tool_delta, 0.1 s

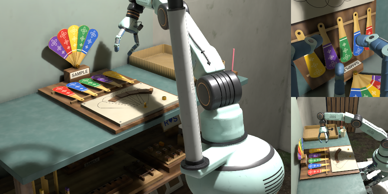R -114 569 1833, -32 87 -36, -94 -34 2, 61, tips 0 -39 147, 33 19 147, -33 19 147. Base. Camera 773, 0 40 92, 100 1 0

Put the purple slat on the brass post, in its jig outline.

R483508523513495479501t500500500i501500500m499500500 B500500500
